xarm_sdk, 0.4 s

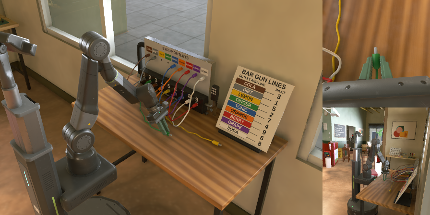R 430 -206 46, 10 -49 -87, -98 -20 0, 16. Base. Camera -513 -1095 1061, 59 58 -56, 70 -72 0
arm.set_servo_cartesian([430.4, -206.3, 46.5, -179.8, -30.1, -78.8])
arm.set_gripper_position(127)
base.move(0.0, 0.0, 0.0)

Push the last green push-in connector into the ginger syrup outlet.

arm.set_servo_cartesian([417.8, -163.2, 128.4, -179.9, -29.8, -63.0])
arm.set_gripper_position(3)
